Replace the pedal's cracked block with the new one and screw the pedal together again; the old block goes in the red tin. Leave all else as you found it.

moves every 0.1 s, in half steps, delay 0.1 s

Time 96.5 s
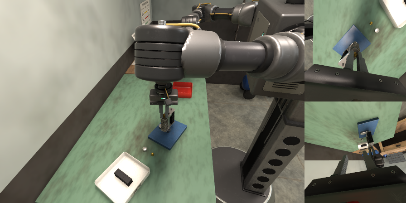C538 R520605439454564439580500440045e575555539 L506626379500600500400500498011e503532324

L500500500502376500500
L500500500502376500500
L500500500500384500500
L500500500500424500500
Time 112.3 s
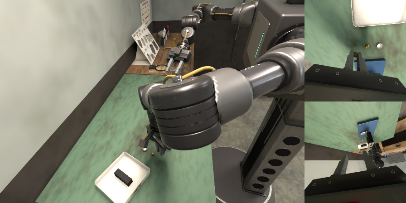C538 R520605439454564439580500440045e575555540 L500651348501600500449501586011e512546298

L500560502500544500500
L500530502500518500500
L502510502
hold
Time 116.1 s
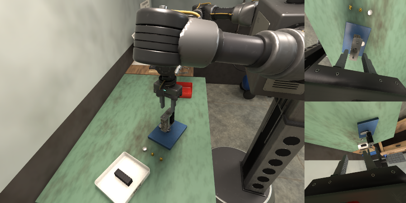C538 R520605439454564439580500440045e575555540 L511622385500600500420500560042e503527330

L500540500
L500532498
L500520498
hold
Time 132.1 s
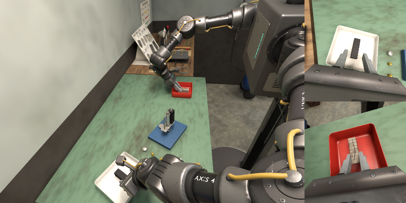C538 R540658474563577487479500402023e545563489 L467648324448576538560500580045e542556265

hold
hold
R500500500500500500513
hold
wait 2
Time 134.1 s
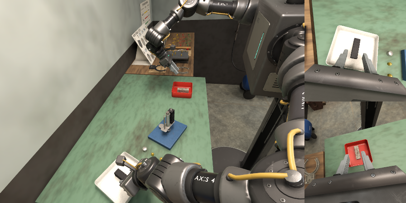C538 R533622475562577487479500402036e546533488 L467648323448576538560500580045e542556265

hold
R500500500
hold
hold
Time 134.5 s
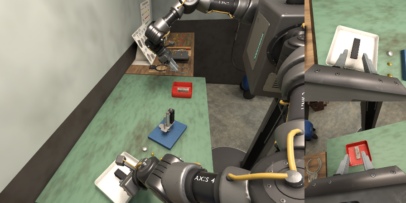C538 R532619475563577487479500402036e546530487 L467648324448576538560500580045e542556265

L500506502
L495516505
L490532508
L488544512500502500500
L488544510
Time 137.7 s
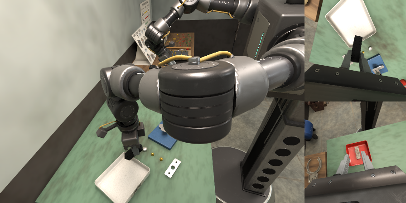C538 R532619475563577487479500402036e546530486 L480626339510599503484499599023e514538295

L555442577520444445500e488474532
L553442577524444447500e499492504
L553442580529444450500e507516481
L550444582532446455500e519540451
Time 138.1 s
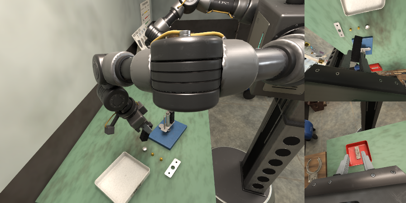C538 R532619475563577487479500402036e546530486 L491614355540588525447499585023e511531302

L548448582536450460500e530558434
L547460577532460469500
L548474574524470478500
L545494567514484488500
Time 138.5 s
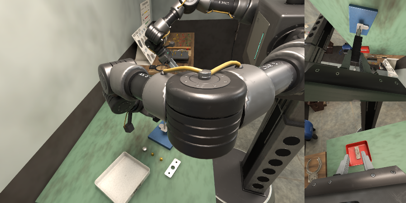C538 R532619475563577487479500402036e546530487 L500605370547569556423500564023e516541291

L539512556
L526522537502498498500
L511522516
L504516503
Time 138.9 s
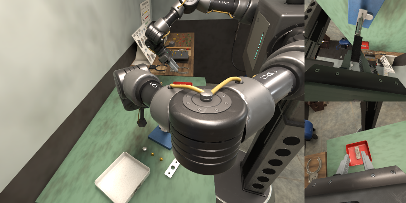C538 R532619475563577487479500402036e546530487 L507608380546565561420500561023e517547289

hold
hold
hold
hold
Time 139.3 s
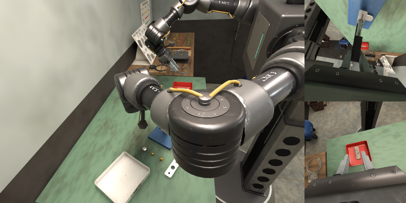C538 R532619475563577487479500402036e546530487 L507609380546564561420500560023e517548289

hold
hold
L500504500
L500508500
L500512502
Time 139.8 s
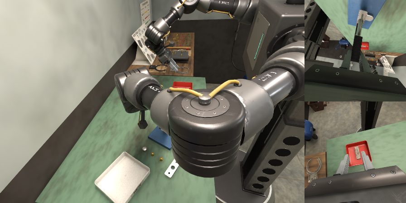C538 R532619475563577487479500402036e546530487 L507609380546564561420500560023e517548289

L500512502
L500512500
L500510498
L500510500
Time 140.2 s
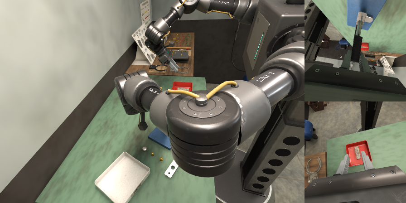C538 R532619475563577487479500402036e546530487 L507612380546564561420500560023e517549290

L500508500
L500506500
hold
hold
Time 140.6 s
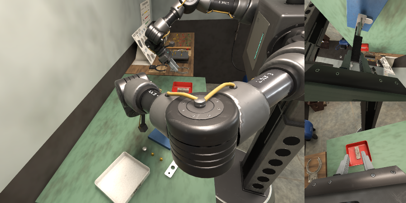C538 R532619475563577487479500402036e546530487 L507614380546564561420500560023e517550290

hold
L500512500
L500526500
L500542500
L500552500
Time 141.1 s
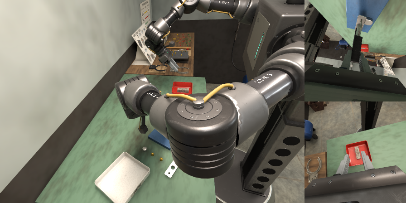C538 R532619475563577487479500402036e546530487 L507616380546564561420500560023e516552290

L500560500
L500560500
L502550500
L500538500
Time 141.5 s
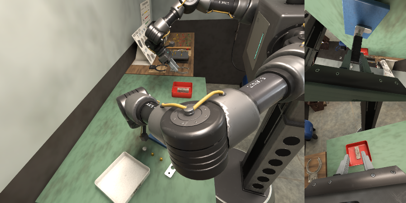C538 R532619475563577487479500402036e546530487 L507628380546564561420500561023e515557292

L500526500
L500516500
L500508500
hold
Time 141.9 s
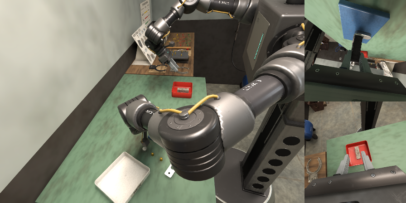C538 R532619475563577487479500402036e546530487 L507634380546564561420500560023e515560294

hold
L500500500
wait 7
L500500500500500500511
hold
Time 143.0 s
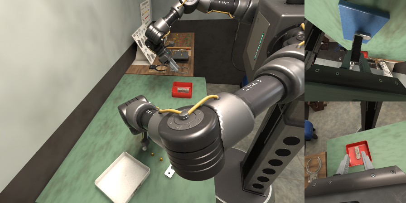C538 R532619475563577487479500402036e546530487 L507634380546564561420500560023e515560294

hold
hold
L500498500
L497492493
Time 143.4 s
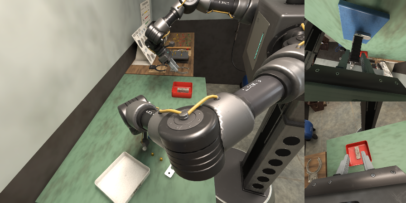C538 R532619475563577487479500402036e546530487 L507634380546564561420500560034e515560294

L490484486
L481472472
L475466459497500504508
L482474442486500510500
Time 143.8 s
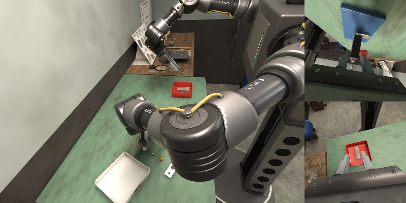C538 R532619475563577487479500402036e546530487 L504630376546564561420500560034e515558292

L496490430474500520500
L517512416458500531500
L529526408447500537500
L534532400442500542500
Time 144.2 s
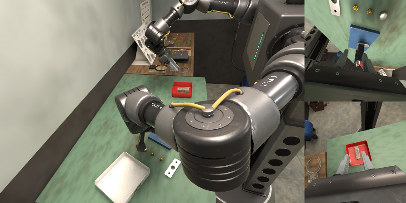C538 R532619475563576487479500402036e546530486 L504629361534582546420500560042e520551286

L532532402442500542500e518478479
L528534413449502538500e505486493
L523538429458502531500
L517546452470500521500
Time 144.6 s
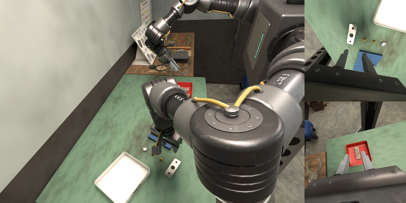C538 R532619475563577487479500402036e546530486 L510636342508599511420500560042e524547281

L509552471481500513500
L504558487491500506500
L501556494
L500546498
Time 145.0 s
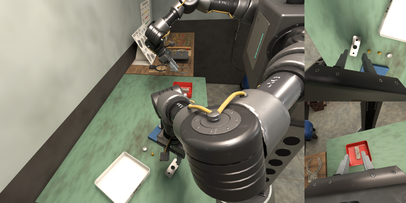C538 R532619475563577487479500402036e546530487 L512647337500600500420500560042e522551283

L500530500
L502514500
hold
hold
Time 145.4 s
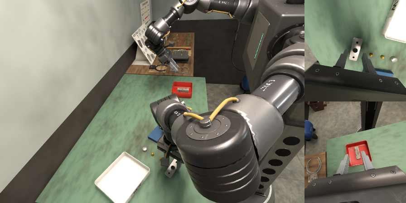C538 R532619475563577487479500402036e546530487 L512652337500600500420500560042e521555284

L500500500
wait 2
L500502500
L500510500
L500522502
L500534500
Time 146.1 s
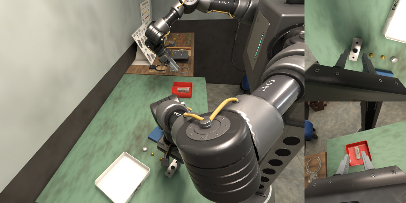C538 R532619475563577487479500402036e546530487 L512653337500600500420500560042e521556284

L500540500
L502532500e494512509
L500520502
hold
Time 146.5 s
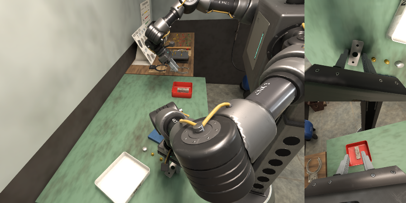C538 R532619475563577487479500402036e546530487 L512660337500600500420500560042e520559285

hold
L502500498
L502500498500500500460
L500500500500500500460
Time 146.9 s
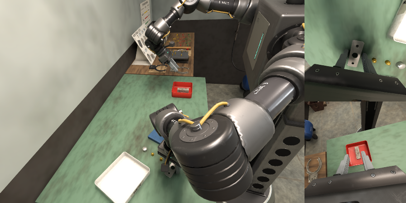C538 R532619475563577487479500402036e546530487 L512661337500600500420500560042e520559286

L500500500500500500460
L500500500500500500460
hold
hold
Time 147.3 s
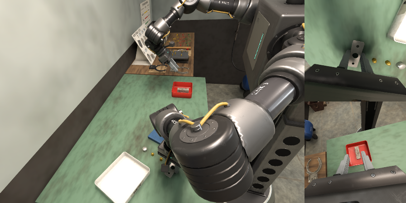C538 R532619475563577487479500402036e546530487 L512661337500600500420500560031e520559286

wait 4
L500488500
L500474500
L500444502
L501418504
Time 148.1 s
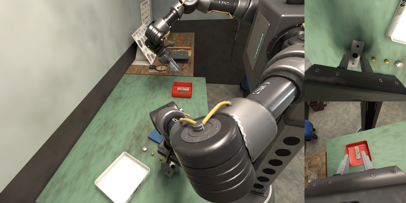C538 R532619475563577487479500402036e546530487 L512658337500600500420500560031e521558285

L500400510
Re500500500 L500394520e495440505
L499396538e481424529
L498402557e469406551
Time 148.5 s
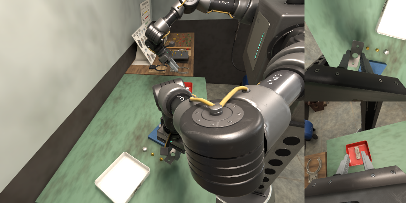C538 R532619475563577487479500402036e546530486 L512638340499600501420499560031e522549283

L498414569e464414567
L498426581e462430575
L500452593e458452590
L498472603
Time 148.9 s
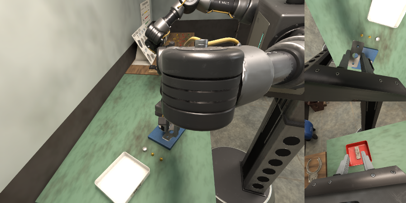C538 R532619475563577487479500402036e546530486 L512622354500600500420500560031e515532295

L496488611
L498496613
L498504603
L499508585
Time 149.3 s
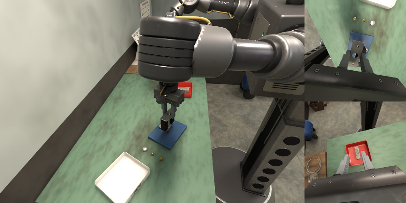C538 R532619475563577487479500402036e546530486 L511619376500600500420500560031e506528318

L499516551
L500518520
L500514502
hold
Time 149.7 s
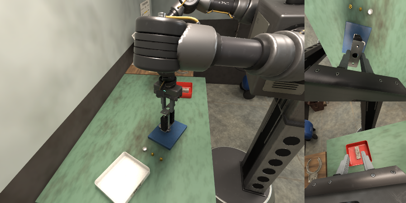C538 R532619475563577487479500402036e546530486 L511623385500600500420500560031e503530330

hold
hold
hold
hold
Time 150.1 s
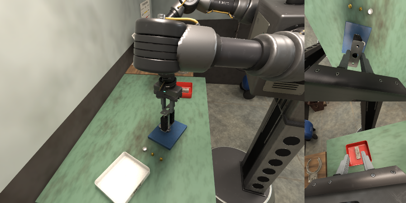C538 R532619475563577487479500402036e546530486 L511623385500600500420500560031e503530330

hold
L500502498
L500506498
L500510498e500500502
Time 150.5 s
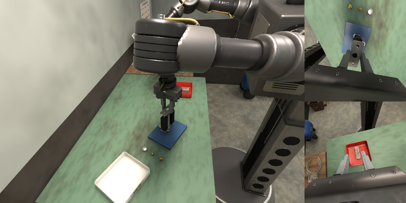C538 R532619475563577487479500402036e546530487 L511623385500600500420500560031e503531330

L498512498
L498512500
L500512500
L502512500
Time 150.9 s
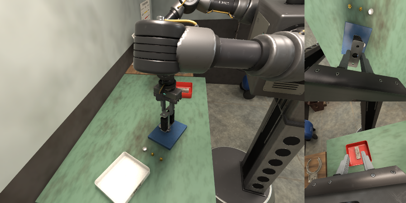C538 R532619475563577487479500402036e546530487 L511626385500600500420500560031e502531330

L502512500
L500510500
L500510500
L500510500
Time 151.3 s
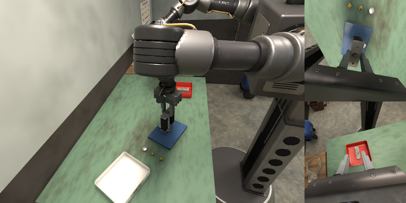C538 R532619475563577487479500402036e546530487 L511628385500600500420500560031e502533330

L500510500
L500506500
hold
hold
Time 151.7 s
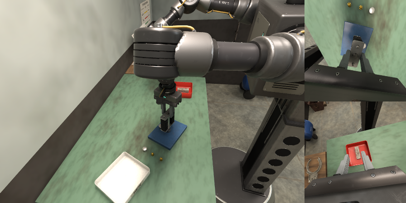C538 R532619475563577487479500402036e546530487 L511629385500600500420500560031e502534331

L500500500
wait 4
L500500500500500500510
L500500500500500500506
hold
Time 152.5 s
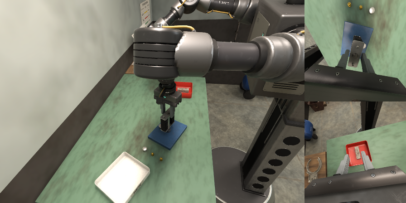C538 R532619475563577487479500402036e546530487 L511629385500600500420500560041e502535331

hold
L500496500500502500500
L500486500500506500500
L500470498500514500500
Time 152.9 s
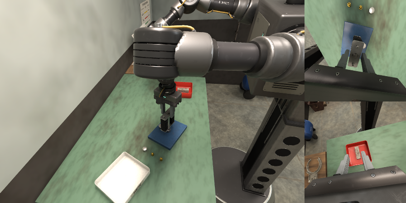C538 R532619475563577487479500402036e546530487 L511629385500600500421500561037e502534331

L501452496500520500500
L494448477500526500483
L485466438500528500500
L474490406500530500500
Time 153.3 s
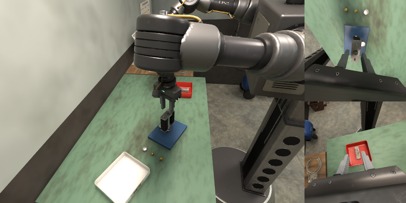C538 R532619476563577487479500402036e546530486 L510620382500600500431500572037e503529327

L471510391500530500500e531510392
L472530395500528500500e531522404
L475554410500528500500e526538421
L481576425498528500500e519550440
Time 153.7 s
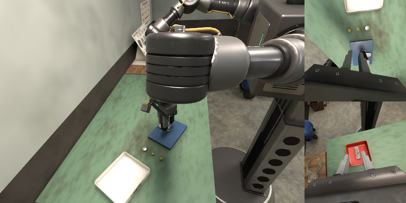C538 R532619475563577487479500402036e546530487 L504624361500600501447499585020e509530307

L481590434498530502500e514558456
L485600447500530502500e510562469
L490606466500528500500e500562490
Re500502500 L497598483500522500500e495556505
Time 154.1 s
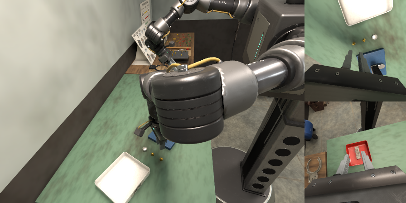C538 R532619475563577487479500402036e546529487 L501642349500600500465500594020e512541297

L498566498500512502500
L499534504
L502512502
hold
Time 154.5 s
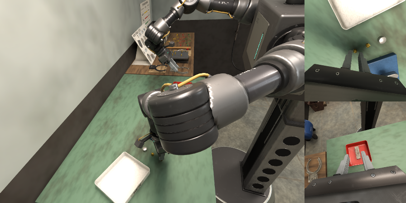C538 R532619475563577487479500402036e546530487 L500655348500600500473500596020e511550299

L500500500
hold
hold
hold
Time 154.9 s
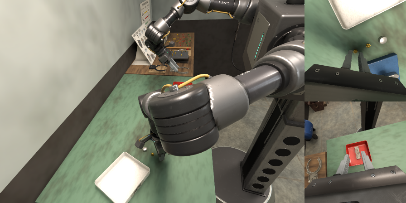C538 R532619475563577487479500402036e546530487 L500655348500600500473500596020e511551299

hold
hold
L500508500
L500516500
L502526500500502500500
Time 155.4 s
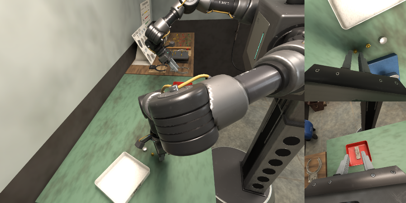C538 R532619475563577487479500402036e546530486 L500656348500600500473500596020e511551299

L502530500
L502524500
L500514500
hold
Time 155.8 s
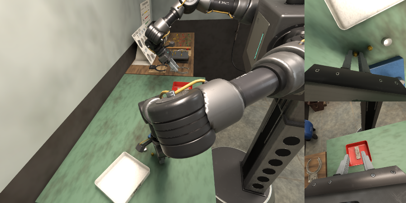C538 R532619475563577487479500402036e546530487 L500661348500600500473500596020e511554300

hold
hold
L500500500500500500480
hold
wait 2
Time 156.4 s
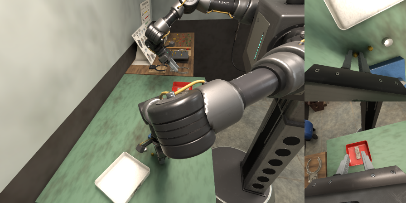C538 R532619475563577487479500402036e546530487 L500661348500600500473500596014e511555300

hold
hold
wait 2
L502490500500490500500
L502474500500476500500
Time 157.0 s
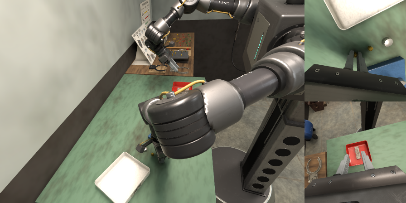C538 R532619475563577487479500402036e546530487 L500661348500600500473500596011e511555300

L500446500500458500500
L500422502500442500500
Re500498500 L503406509500434500500e508446489
L507398518500432500500e505442497
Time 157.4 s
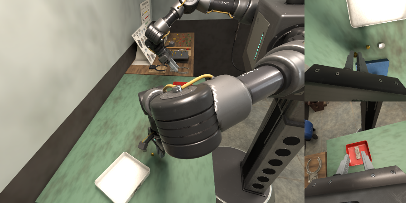C538 R532619475563577487479500402036e546530486 L500649348499600500444499583011e512550297

L512398533500430498500e498440512
L518404546500430498500e491444527
L520414560498430498500e483440548
L524426571498430498500e480430566
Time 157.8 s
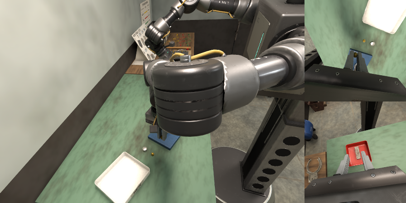C538 R532619475563577487479500402036e546529486 L503629355499600501412499547011e512538298

L528446582500430498500e478440579
L533464591500430500500
L535484600500430500500
L535496602500432498500
